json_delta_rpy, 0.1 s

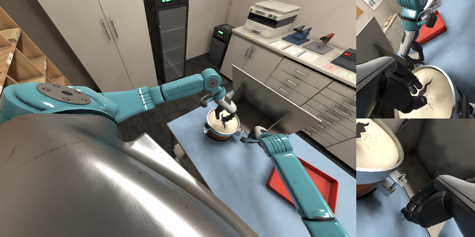R 539 -55 46, 6 1 -100, 98 19 6, 2, tips 13 38 124, 24 54 125, 5 57 126. L 490 113 130, 0 1 -100, -42 91 1, 15, tips 15 -32 124, 21 -62 125, 4 -62 125. Base. Camera 96 48 614, 42 38 -82, 67 -74 0

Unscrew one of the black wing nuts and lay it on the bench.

{"right": {"position": {"x": -0.2, "y": 0.3, "z": -2.1}, "grip": 0.00}, "left": {"position": {"x": -0.1, "y": -0.2, "z": 2.1}, "grip": 0.17}}
